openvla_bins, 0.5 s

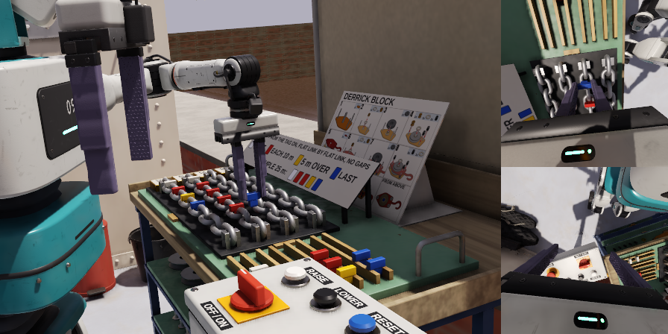R -133 -4 588, 8 97 24, 7 -24 97, 128. L 4 54 1194, 8 97 23, -91 17 -38, 33. Base. Camera 454, -8 -97 -24

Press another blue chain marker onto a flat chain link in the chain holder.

128 128 128 128 128 128 255 123 134 135 128 128 128 1 128 128 128
